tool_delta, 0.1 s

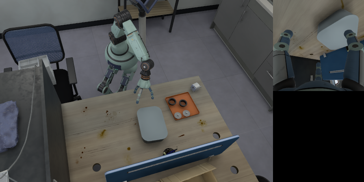R 119 1331 866, -9 89 -44, 58 -32 -75, 142, tips 0 -82 147, 71 41 147, -71 41 147. Base. Camera 2262, 5 82 57, 100 -6 0

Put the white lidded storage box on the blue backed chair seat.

R515510506493511513500i500500500 B500500500
